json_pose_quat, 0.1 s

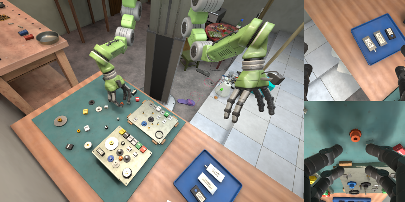R 497 -41 898, 14 40 -91, -94 33 0, 32, tips 18 -24 147, 18 24 147, -18 24 146, -18 -24 147. L 509 469 1120, 53 36 -77, 56 -83 0, 126, tips 18 74 147, 18 -74 147, -18 -74 147, -18 74 147. Base. Camera 886 219 1518, -58 -16 -80, -35 93 8
{"right": {"position": [0.497, -0.041, 0.898], "rotation": [0.176, -0.566, 0.796, 0.124], "gripper": 0.032, "thumb": [0.018, -0.024, 0.147], "index": [0.018, 0.024, 0.147], "middle": [-0.018, 0.024, 0.146], "ring": [-0.018, -0.024, 0.147]}, "left": {"position": [0.509, 0.469, 1.120], "rotation": [0.101, -0.898, -0.278, -0.326], "gripper": 0.126, "thumb": [0.018, 0.074, 0.147], "index": [0.018, -0.074, 0.147], "middle": [-0.018, -0.074, 0.147], "ring": [-0.018, 0.074, 0.147]}, "base": [0.000, 0.000, 0.000]}

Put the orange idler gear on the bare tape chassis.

{"right": {"position": [0.497, -0.042, 0.887], "rotation": [0.181, -0.523, 0.825, 0.114], "middle": [-0.018, 0.023, 0.147]}, "left": {"position": [0.509, 0.469, 1.121]}}
